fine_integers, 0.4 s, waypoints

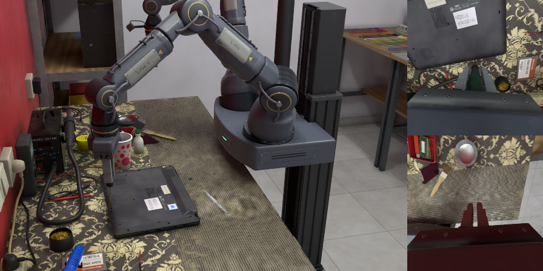R 342 -377 233, 0 0 -100, 0 -100 0, 8. L 563 307 132, 0 0 -100, 22 98 0, 26. Base. Camera 588 1452 747, -22 -89 -41, -97 23 1
34162,-37746,23258,-31385,-67,9,760,56299,30706,13224,-3488,-31182,18,2627,0,0,0

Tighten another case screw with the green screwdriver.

34108,-37781,23264,-31380,-67,7,880,56319,30615,11903,-5820,-30896,-6,0,-9,0,0
